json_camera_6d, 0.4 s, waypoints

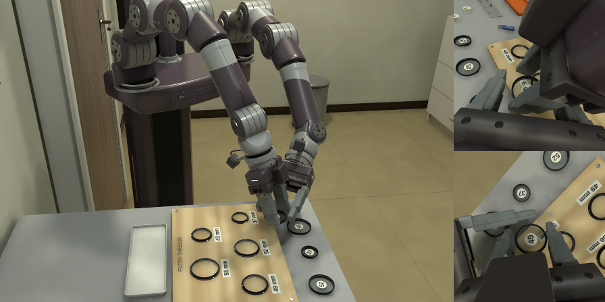R 117 140 1040, 31 91 28, -50 41 -77, 50. L 112 135 1042, -43 79 -44, -87 -23 43, 68. Camera 1491, 0 -88 -48
{"right": {"position": [0.117, 0.140, 1.040], "rotation": [0.810, -0.099, -0.578, -0.497, 0.409, -0.766], "gripper": 0.050}, "left": {"position": [0.112, 0.135, 1.042], "rotation": [-0.235, -0.571, -0.786, -0.871, -0.234, 0.431], "gripper": 0.068}}

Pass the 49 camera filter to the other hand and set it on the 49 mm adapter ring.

{"right": {"position": [0.105, 0.149, 1.015], "rotation": [0.810, -0.100, -0.579, -0.497, 0.409, -0.766], "gripper": 0.047}, "left": {"position": [0.122, 0.123, 1.059], "rotation": [-0.235, -0.573, -0.785, -0.871, -0.234, 0.431], "gripper": 0.068}}
